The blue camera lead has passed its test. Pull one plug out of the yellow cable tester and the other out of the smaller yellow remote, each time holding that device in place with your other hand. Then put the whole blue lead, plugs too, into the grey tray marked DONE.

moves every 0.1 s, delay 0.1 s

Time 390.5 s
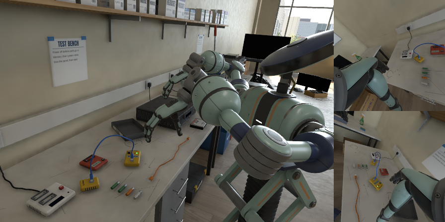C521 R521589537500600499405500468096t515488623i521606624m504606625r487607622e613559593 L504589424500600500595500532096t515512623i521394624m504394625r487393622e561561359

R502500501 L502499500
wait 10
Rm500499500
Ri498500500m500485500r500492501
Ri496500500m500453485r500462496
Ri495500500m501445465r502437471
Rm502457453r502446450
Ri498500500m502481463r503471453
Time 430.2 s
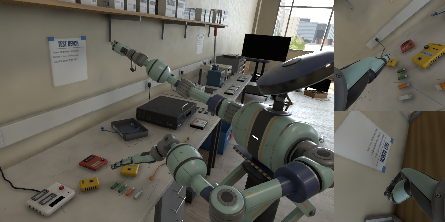C521 R421539623446487583428456447000t509546622i521548625m506544572r490540564e540586575 L480651448481598494597517483029t555396574i527359600m504347602r483355597e553615374

Rt501500500i501500500r500500499
Rm500500498r500501498
Rt502504499i501496499
Rt503519491i503481491m500500498r500501498
Rt505532481i505468480m500500497r500500497
Rt503511495i502488494m500500497r500500497
Rt504503499i504501501m500500497r500501497
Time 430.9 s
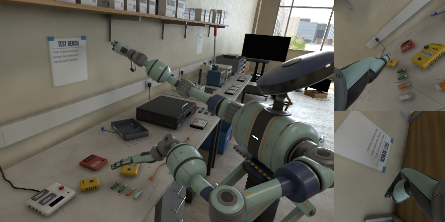C521 R421539623446487583428456447000t508554618i519536620m506544569r490541561e540586575 L480651448481598494597517483029t555396574i527358600m504347602r483355597e553615374

Rt504499500i503509505m500500497r500501497
Rt503494502i503512506
Rt502490503i502513505m500500497r500501498
Ri501510504m500499498r500501500
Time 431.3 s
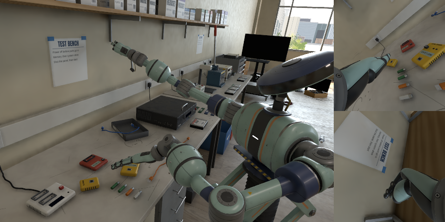C521 R421539623446487583428456447000t509554617i522539621m506546566r490542557e540586575 L480651448481598494597517483029t555396574i527358599m504347602r483355597e553615374

Rt501495502m500499500r500500501 Li500498497
Rt503513494i501486493m500499502r500499503
Rt505528485i506472483m500499501r500499502
Rt506533480i510467476m500500499r500500499
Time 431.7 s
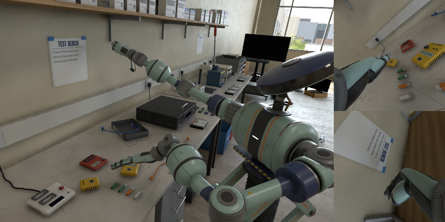C521 R421539623446487583428456447000t509547620i520547624m506545565r490542558e540586575 L480651448481598494597517483029t555396574i527359600m504347602r483355597e553615374

Rt506520489i509484489m500500497
Rt504507497i504502502m500501498r500501497
Rt503497502i503516511m500501498r500501498
Rt502490505i502521512r500501498
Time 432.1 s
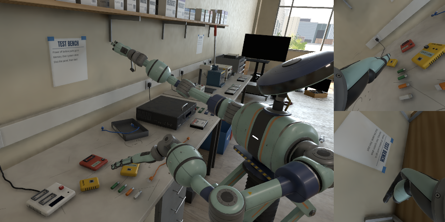C521 R421539623446487583428456447000t508559615i522525612m506547565r490543557e540586575 L480651448481598494597517483028t555396574i527359600m504347602r483355597e553615374

Rt500485506i503522510r500501498
Ri503514506m500497500r500500501
Rt501501500i500498500m500496502r500499503
Rt504521491i502478489m500497503r500498504
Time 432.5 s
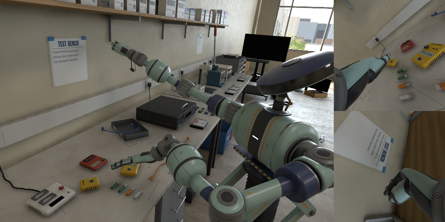C521 R421539623446487583428456447000t509546620i523549625m506547563r490544555e540586575 L480651448481598494597517483028t555396574i527359600m504347602r483355597e553615374

Rt508534480i504465476m500499501r500499502
Rt503495500i501496498m500499508r500498507
Rt504484505i501513506m500499502r500500501
Rt503482506i501518509r500500501
